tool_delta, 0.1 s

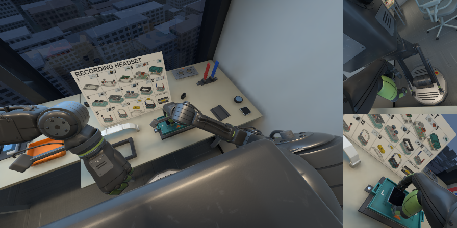R -10 550 313, 1 100 0, -37 0 93, 46, tips 15 15 124, 23 76 126, 6 76 125, -10 41 57, -22 41 52. L -154 410 31, 0 100 0, -63 0 78, 14, tips 15 -26 124, 15 -67 125, 6 -44 74, -10 -40 66, -22 -39 59. Base. Head -20 58. Camera 623, 0 85 53, 100 0 0

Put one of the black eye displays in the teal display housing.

R500500502500500500485t500507499i500497499m500497499r500500500l501499501 L500500500500500500501t500501500i500500500m500500500r500500500l500500500 B500500500
